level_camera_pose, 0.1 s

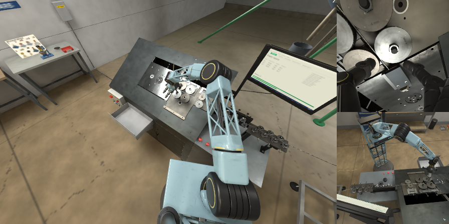R 75 822 928, 21 87 44, -90 35 -27, 61, tips 0 -51 176, 30 125 157, 0 33 178, -30 125 157. Base. Camera 1940, 0 80 61, 100 0 0
R519706482521587544410535473061t500500500i500500500m500500500r500500500 B500500500

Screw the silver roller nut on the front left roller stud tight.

R519706481523588541423542452046t500511500m500495500
